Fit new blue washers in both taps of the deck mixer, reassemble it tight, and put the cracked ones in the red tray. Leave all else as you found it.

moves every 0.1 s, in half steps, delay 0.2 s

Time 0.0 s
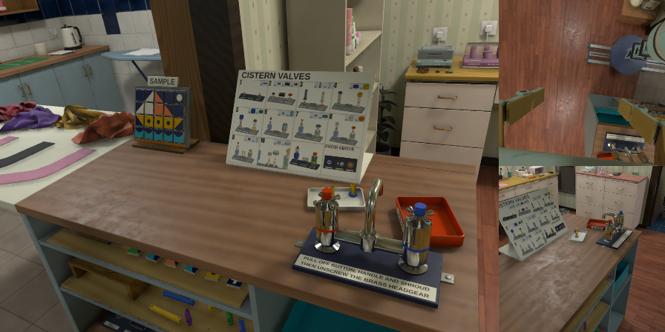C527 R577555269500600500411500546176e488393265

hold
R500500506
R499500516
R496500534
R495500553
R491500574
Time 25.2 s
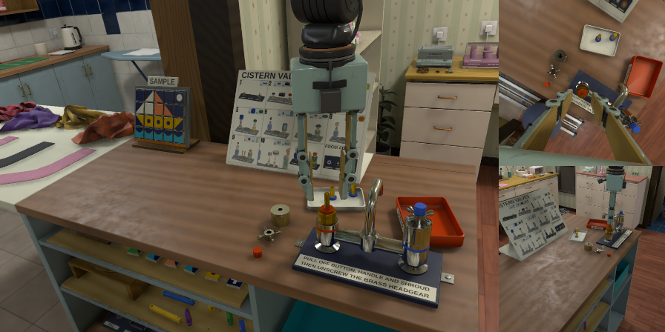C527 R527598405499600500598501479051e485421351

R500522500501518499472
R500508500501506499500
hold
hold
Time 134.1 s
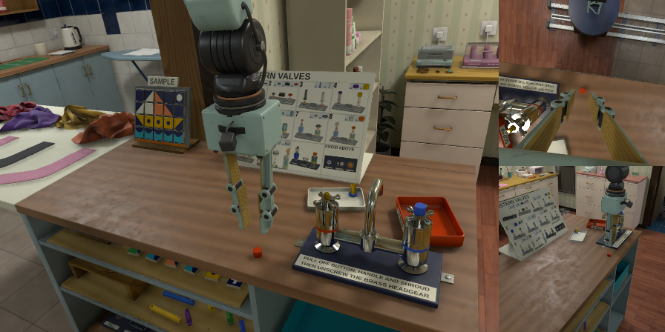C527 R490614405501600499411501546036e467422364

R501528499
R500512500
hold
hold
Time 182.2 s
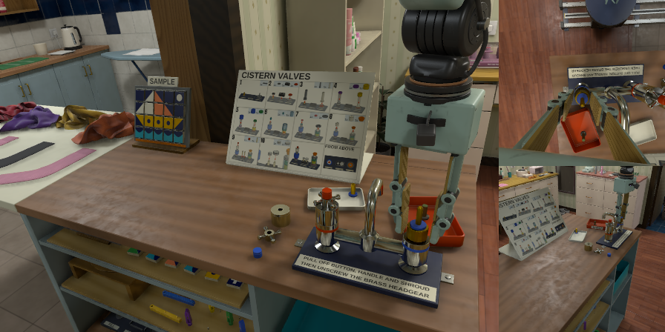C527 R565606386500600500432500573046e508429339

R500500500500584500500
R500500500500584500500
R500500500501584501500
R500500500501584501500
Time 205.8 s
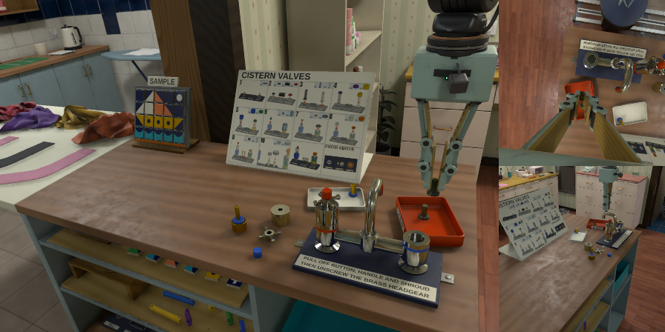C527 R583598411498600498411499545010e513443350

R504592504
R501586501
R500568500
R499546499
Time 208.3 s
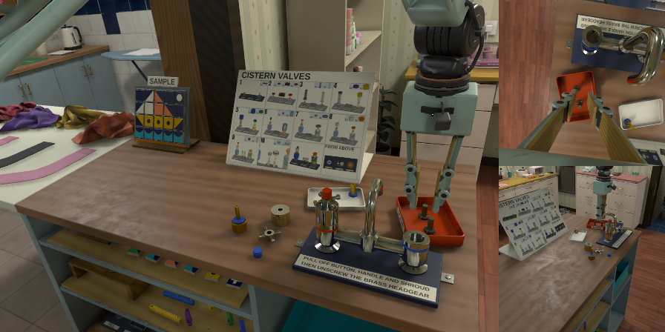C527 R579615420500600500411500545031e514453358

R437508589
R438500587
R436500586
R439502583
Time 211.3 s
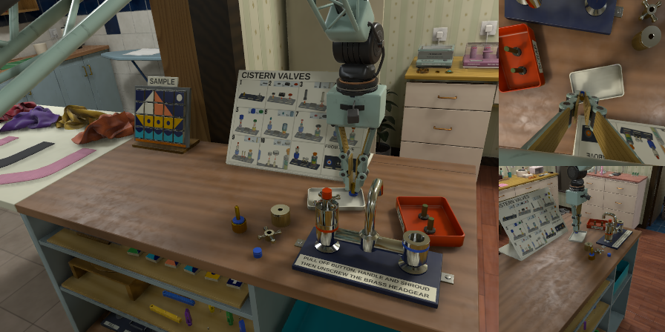C527 R553621455500600500411500545010e499463380

R502412480
R507406463
R509412440
R512420429
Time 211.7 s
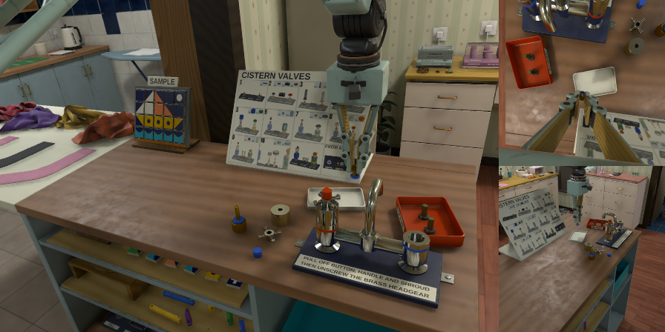C527 R554604451501600501411500545010e496451373

R513426422
R514426417
R514430415
R514436409
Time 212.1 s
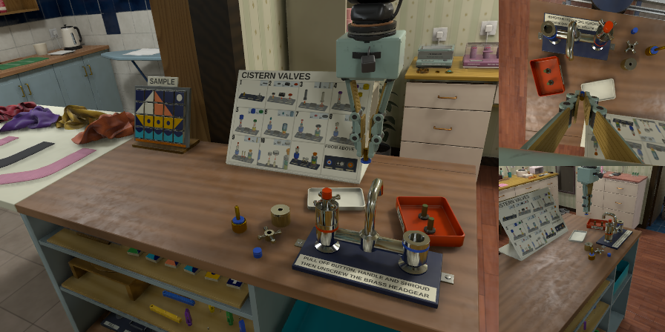C527 R556588436501600502411500545010e494435360

R516456403
R518478399
R519512397
R516538400
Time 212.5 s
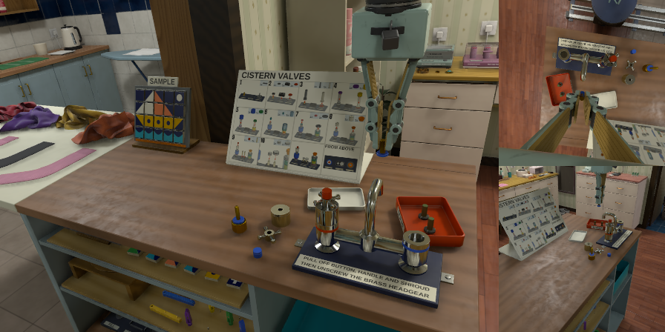C527 R560578416501600502411500545010e494423346

R515560407
R514570415
R513576425
R512574432
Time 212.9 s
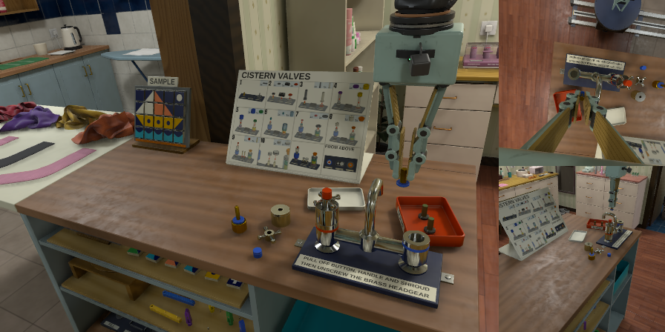C527 R563588397500600501411499545010e499422339

R507558452
R503540470
R501518487
hold
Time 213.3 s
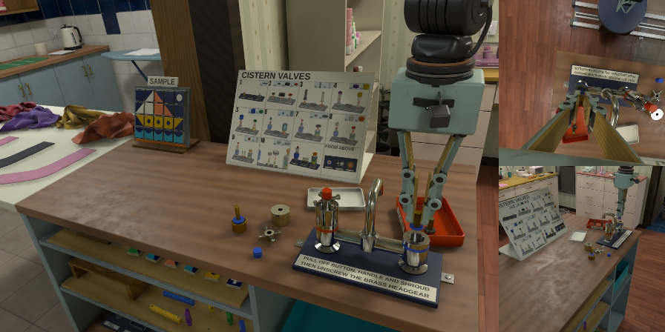C527 R565601386499600501411499545010e506426337

hold
hold
R500508500
R500516500
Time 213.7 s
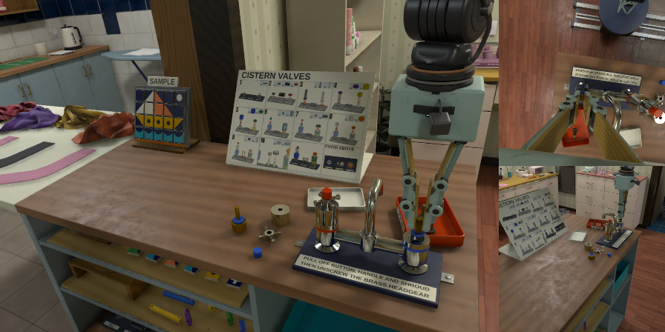C527 R565602385500600500411500545010e506427338

R501522501
R499522501
R499518501
R500514500
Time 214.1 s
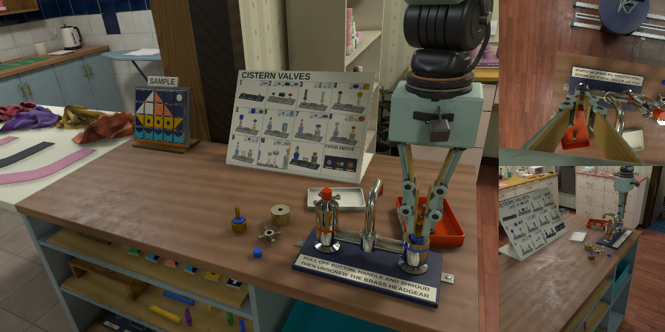C527 R565605386500600500411500545010e508429339

R500508500
hold
hold
R500504500500500500516
hold
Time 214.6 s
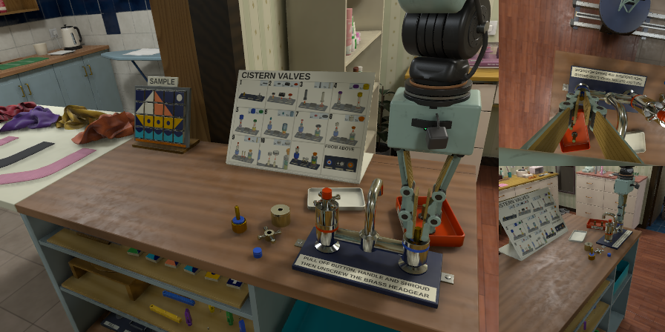C527 R565607386500600500411500545010e508430340

hold
hold
hold
R500498500
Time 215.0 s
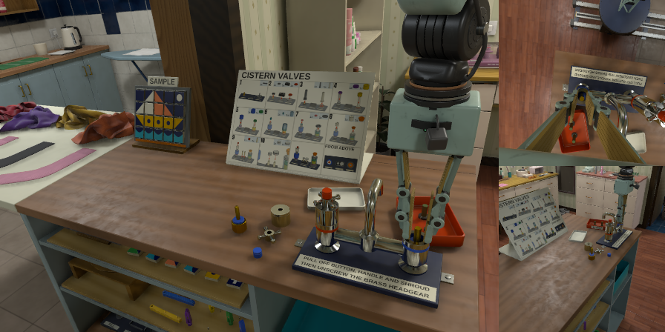C527 R565608386500600500411500545027e508430340

R500490500
R500476500
R500454500500500500524
R497428500
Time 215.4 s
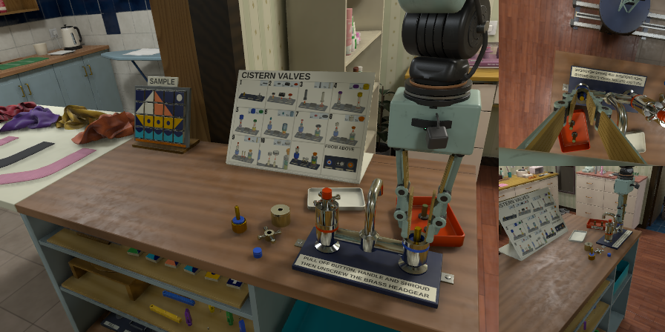C527 R565605386500600500411500545027e507429339

R487408505
R471400514
R449412529
R425432539
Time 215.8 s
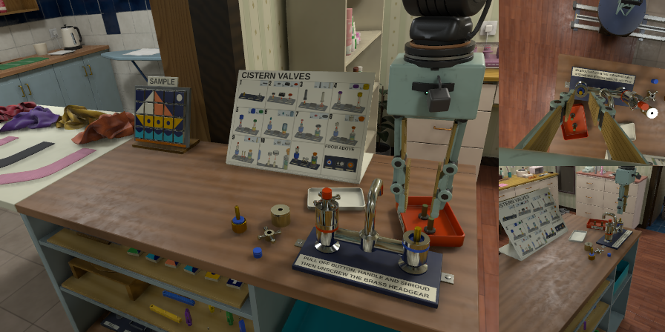C527 R562588387501600500411500545051e499419334

R407458547
R398484550
R397498552
R396508553500500503500
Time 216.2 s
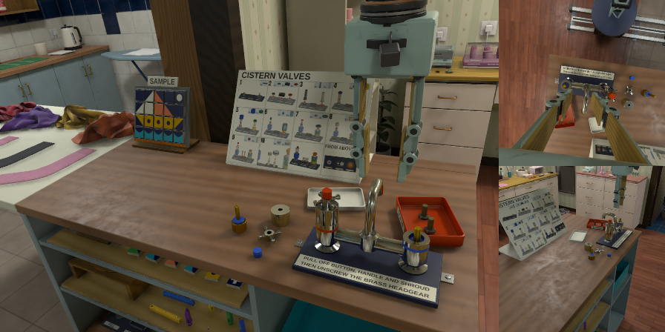C527 R544578396501600500411501545051e485411336

R400520552
R405542549
R411562546
R417574543
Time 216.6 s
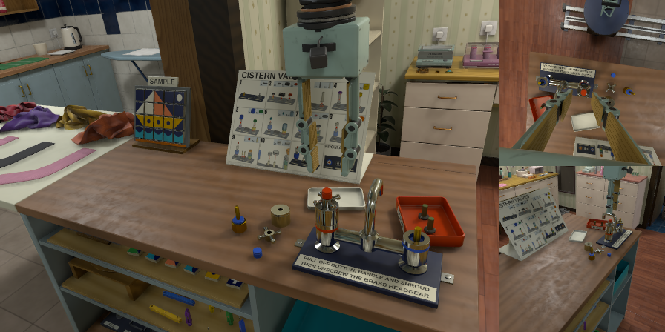C527 R524582407502600499411502546051e474410343

R421578541
R422580540
R418576541
R414568545
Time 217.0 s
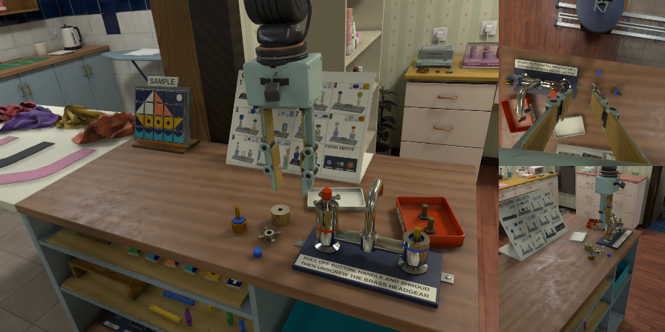C527 R507598415501600499411501546051e470417357

R411550546
R408530546
R421510538
R443504529
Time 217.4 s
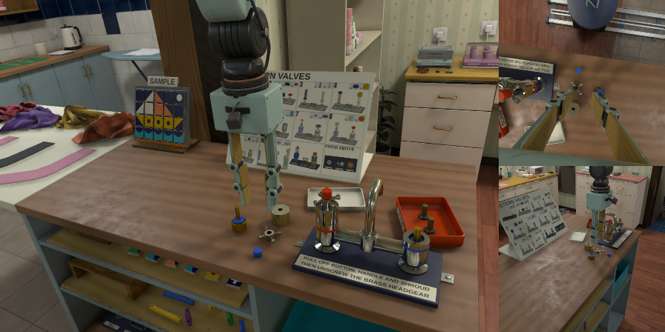C527 R488608425501600499411501546051e461424368

R468502517
hold
hold
hold
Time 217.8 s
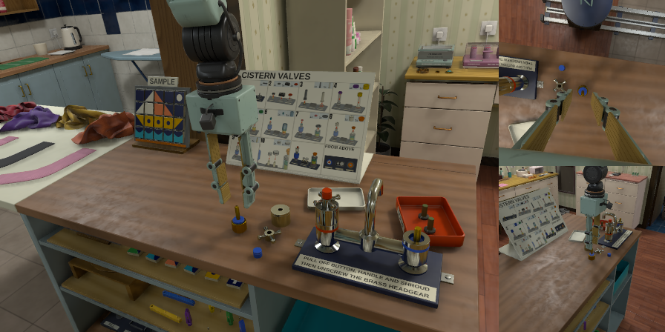C527 R480609429501600499411501545051e456424371

hold
R499512499
R500528500
R500546500
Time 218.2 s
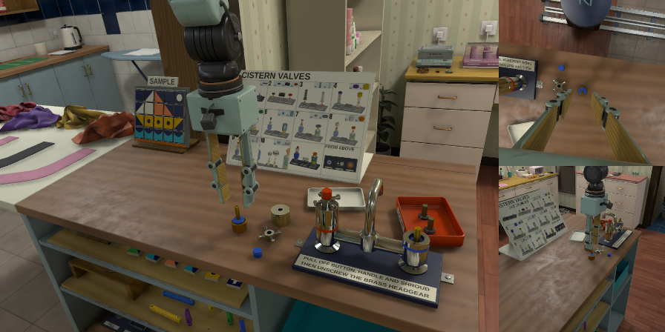C527 R480609429500600500411500546051e457424371

R500554500
R500556500
R500552500
R500538500
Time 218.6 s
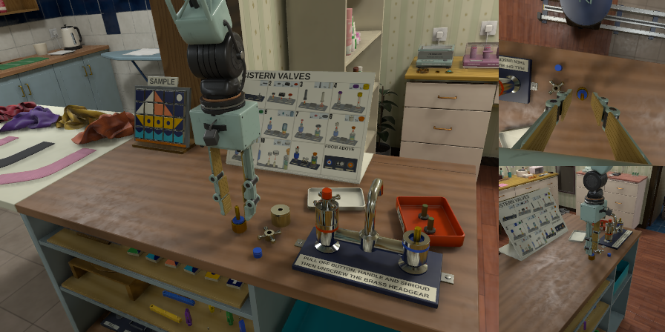C527 R480620429500600500411500545051e459431377

R499524499
R500510500
hold
hold
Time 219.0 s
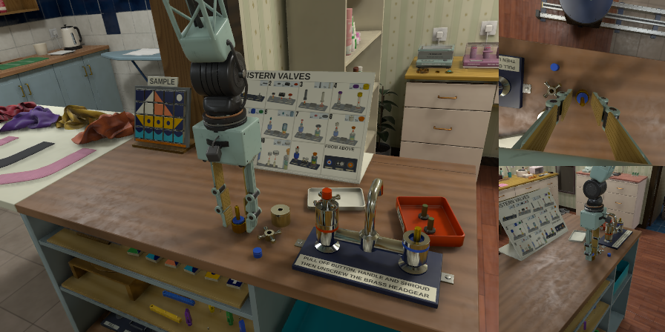C527 R480626429500600500411500545051e461435380

R500500500500500500472
hold
hold
hold
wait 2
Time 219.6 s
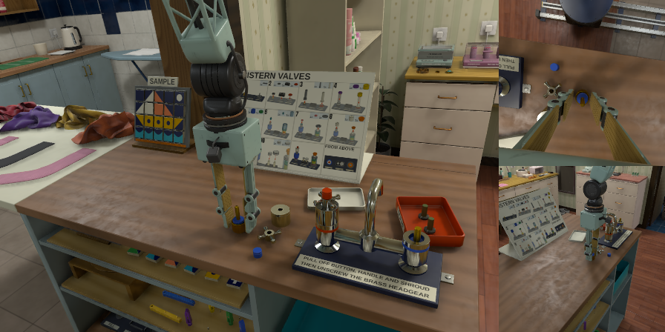C527 R480626429500600500411500545033e461435380

hold
hold
R500486500
R503470497500496500500
R517442491500486500500
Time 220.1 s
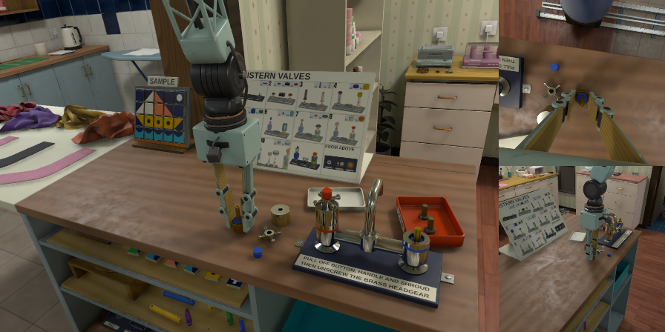C527 R480625429500600500411500545032e460435380

R535422483500472500500
R556414473499458501500
R568416465499446501500
R577420462499442501500
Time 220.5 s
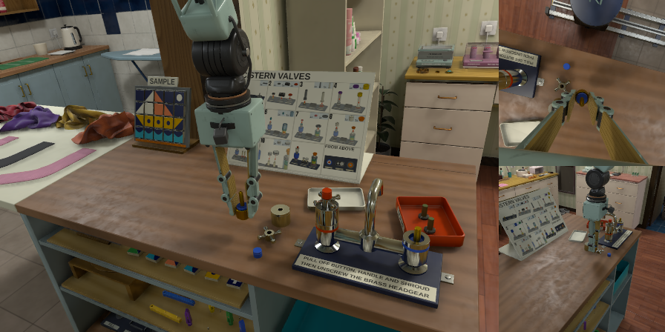C527 R487610425500600501404500528032e462425369

R578420460499440499500
R578422460499440499500
R578424460497440497500
R582426459497438497500
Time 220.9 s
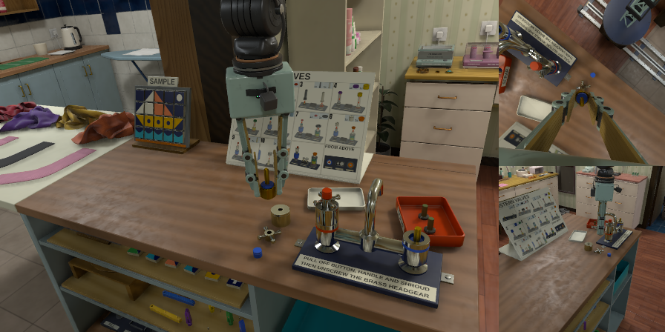C527 R503594417499600501401499484032e468415355

R583432457497436497500
R586448457499434499500
R586466457500432497500
R588484456500432497500
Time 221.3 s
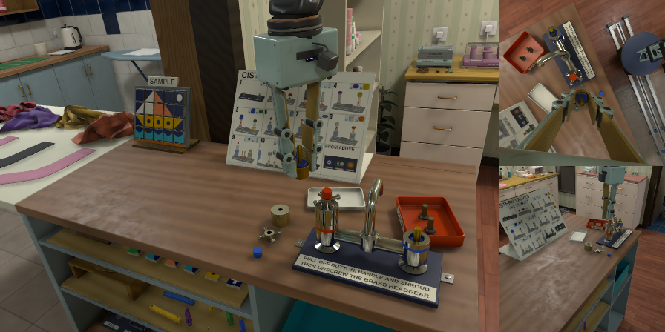C527 R520580408499600501419500441032e473409343

R589494454498430496500
R592502454498430496500
R590506456497430497500
R590510456500432497500
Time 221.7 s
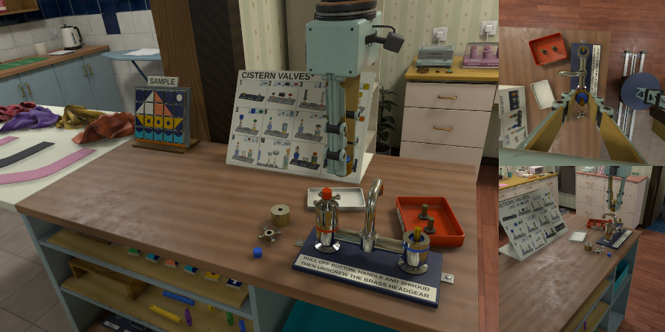C527 R538578399499600501458500409032e482410337

R588528456500430497500
R585550456500430497500
R572570464500432497500
R557582471501436496500
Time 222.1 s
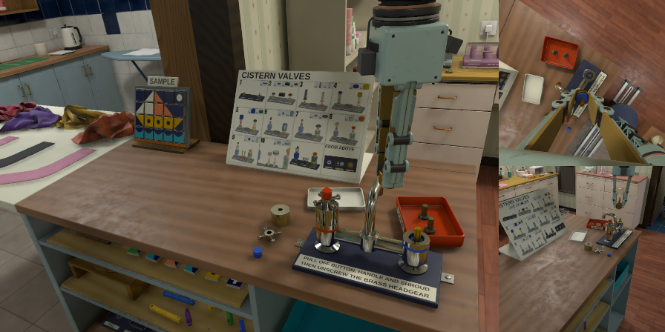C527 R556583390498600500507501400032e495416334

R533570485500448494500
R512546492500466494500
R500520500498482496500
R499506501
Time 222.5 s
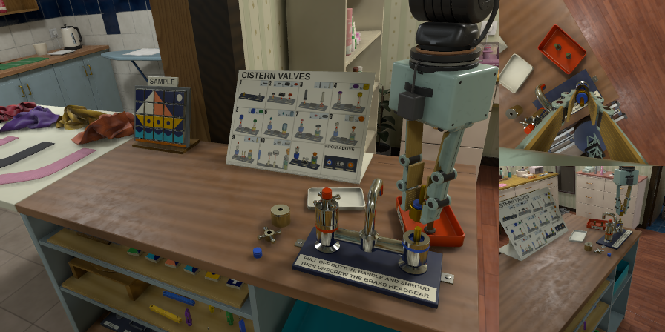C527 R565597386499600500543501410032e505424336

hold
hold
R500508500
R499514499
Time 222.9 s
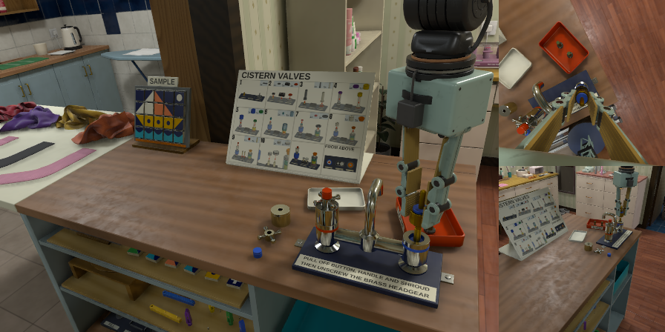C527 R565598386500600500546500411032e504425337

R499518501
R499514501
R500508500
hold
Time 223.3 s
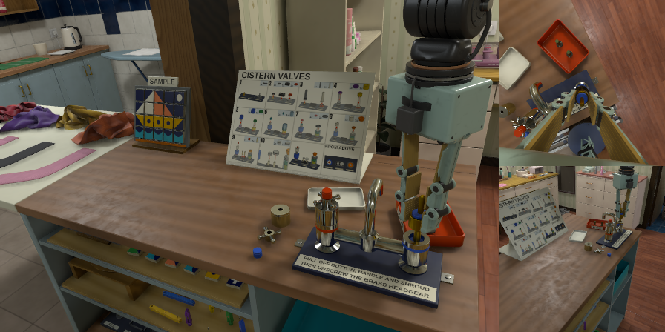C527 R565601386500600500546500411032e506426338

R500498500
hold
hold
R500508500
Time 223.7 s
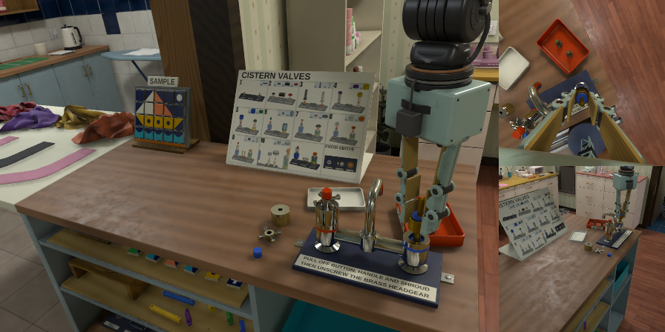C527 R565601386500600500546500411032e506427338

R500516500
R500518500
R500514500
R500512500
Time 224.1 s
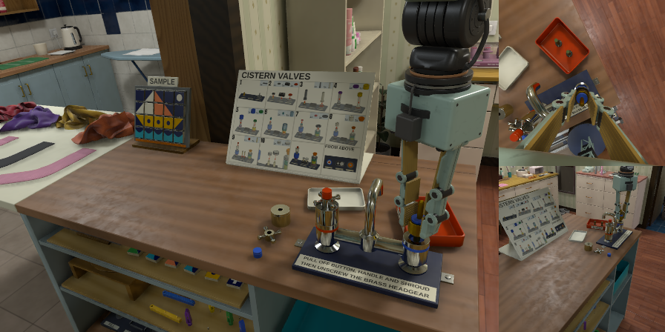C527 R565604386500600500546500411032e507428339

R500510500500502500500
R501504501500516500500
R501504501501534501500
R501504501500558500500
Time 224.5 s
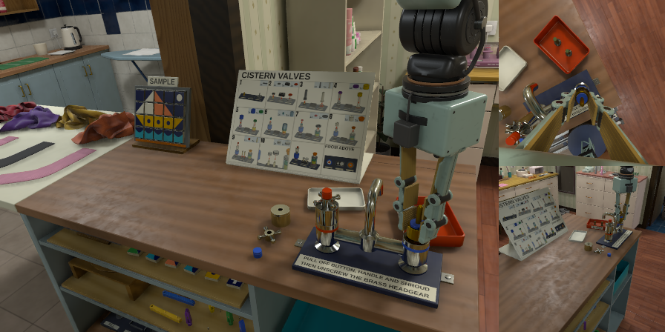C527 R564606386500600500542500409033e507429339

R501504501500576500500
R501504501501584499500
R501504501500586500500
R501504501500586500500
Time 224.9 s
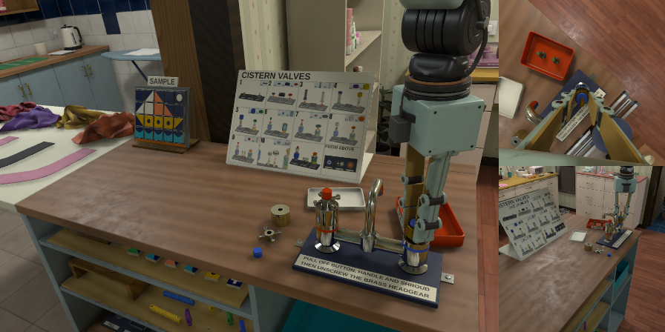C527 R564606386500600500494500400033e507429339

R501504501500584500500
R501504499500586500500
R501504499500586500500
R501504499500586500500
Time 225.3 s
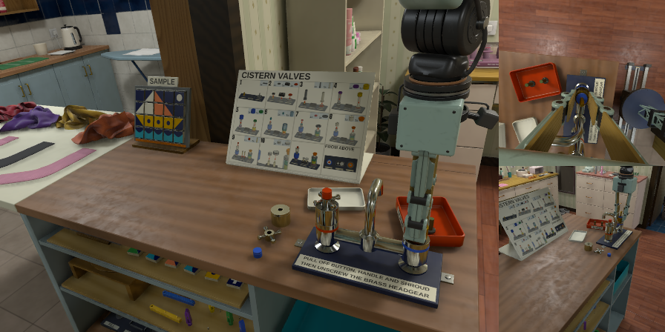C527 R564606386500600500437500422032e507429339

R500504500500586500500
R501504499500586500500
R501504499500586500500
R500504497500586500500
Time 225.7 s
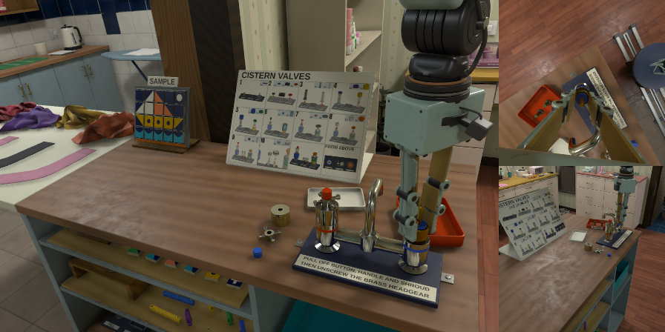C527 R565606386500600500404500473032e508429339

R499504499500584500500
R499504499500584500500
R499504499500586500500
R499504499500586500500
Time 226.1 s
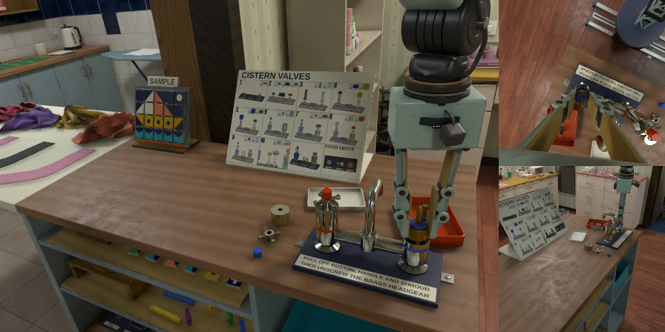C527 R565606386500600500406500534032e507429339

R499504499500586500500
R499504499500586500500
R499502499500586500500
R499502499500586500500
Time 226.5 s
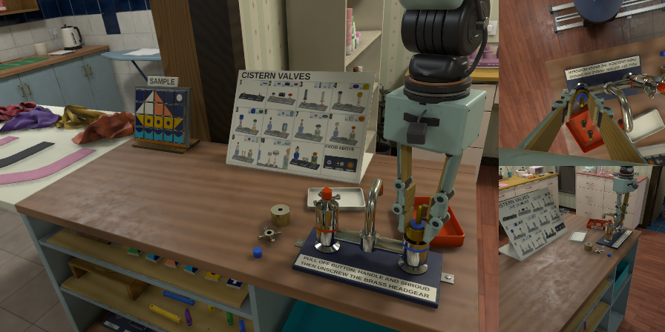C527 R565606386500600500443500582032e507429339

R499502499500584500500
R497502500501584501500
R497502500501586501500
R497502500501586501500
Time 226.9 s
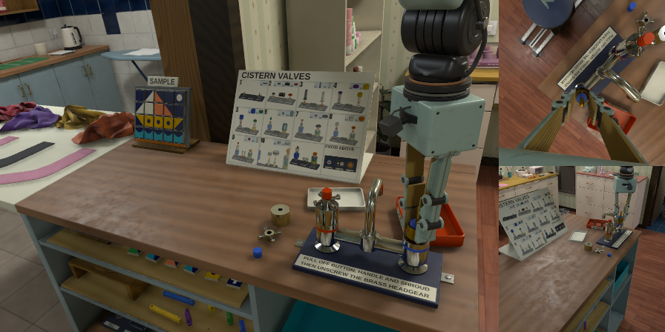C527 R565606386500600500502500600032e507429339

R497502500501584501500
R497502500501584501500
R499502501500584500500
R499502501500584500500
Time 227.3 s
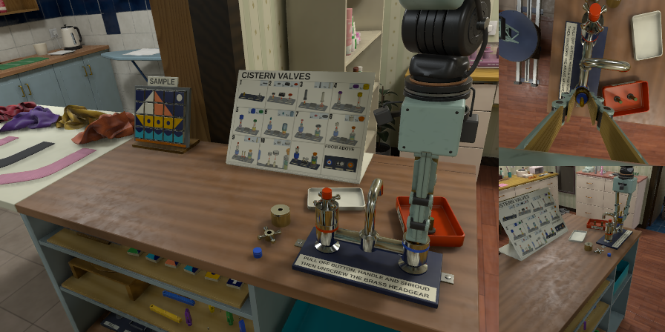C527 R565606386500600500559500580032e508429339

R499502501501584501500
R499502501503586500500
R499502501501586499500
R499502501500584500500
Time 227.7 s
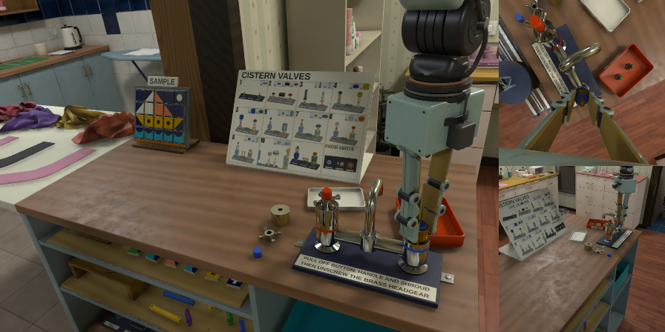C527 R565606385500600500595500531032e508429339

R500502503500584500500
R500502503500584500500
R500502503500582500500
R500502503501566499500
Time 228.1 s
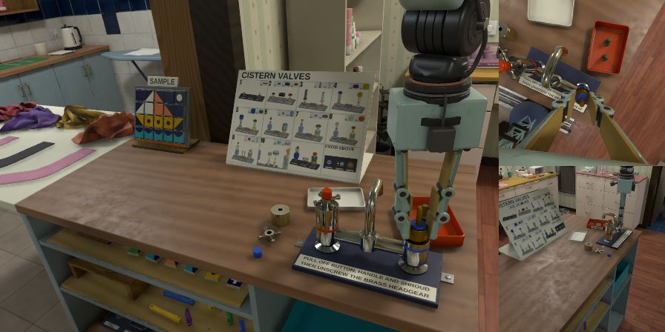C527 R565606386500600500595500470032e508429339

R500502503501548499500
R500502503500526500500
hold
hold
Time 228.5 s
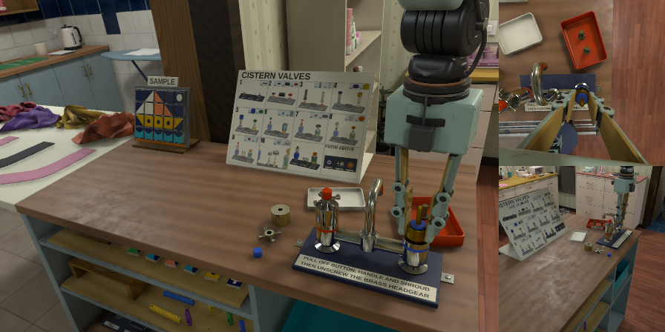C527 R564606386500600500578500437032e508429339

R501502501501500499512
hold
hold
R500502503500498500500
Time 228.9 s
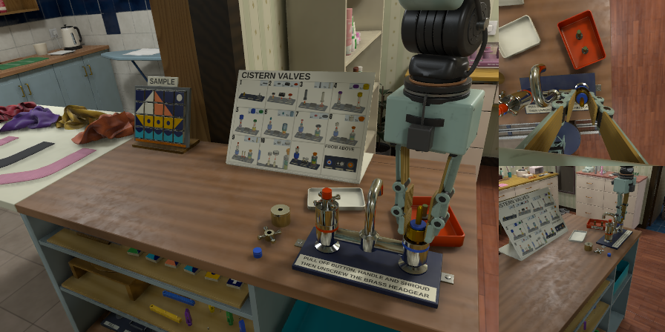C527 R564606386500600500577500437033e508429339

hold
hold
R501500499500496500500
R501500499500484500500
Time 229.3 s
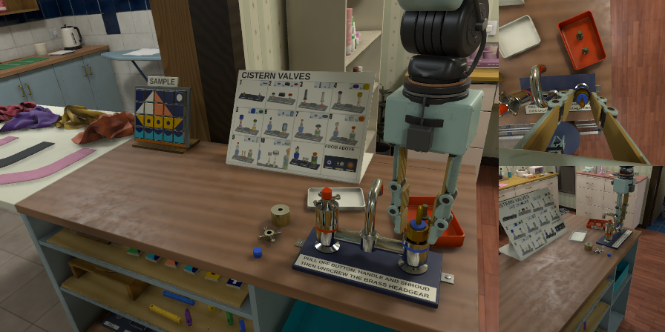C527 R564606386500600500578500437045e508429339

R503498500500466500500
R501498501500442500500
R500500500500424500500
R500500500500418500500
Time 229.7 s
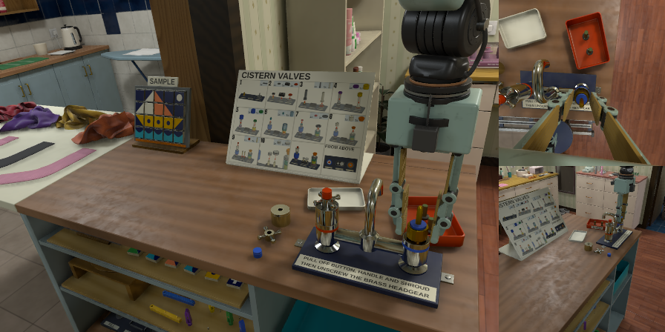C527 R565606386500600500591500458045e508429339

R500500500500416500500
R500500500500416500500
R500500500500416500500
R500500500500414500500
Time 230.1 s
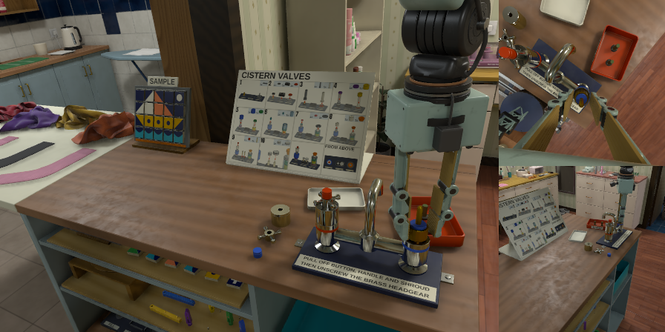C527 R565606386500600500598500517045e508429339

R500500500500416500500
R500500500500416500500
R500500500500416500500
R500500500500414500500
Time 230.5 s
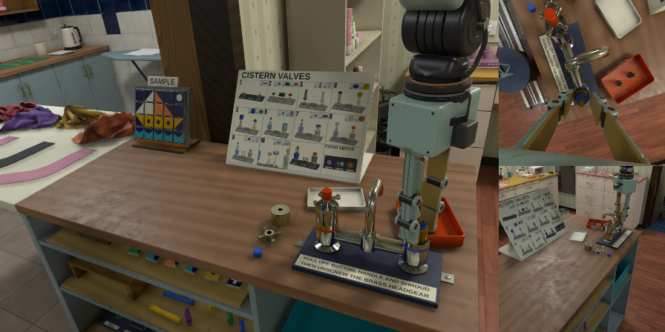C527 R565606386500600500570500571045e508429339

R500500500500416500500
R500500500500416500500
R500500500500416500500
R500500500500416500500
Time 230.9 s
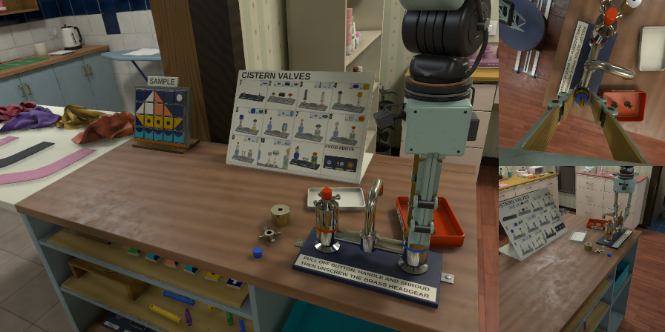C527 R565606386500600500515500599045e508429339

R500500500500416500500
R500500500500416500500
R500500500500416500500
R500500500500416500500
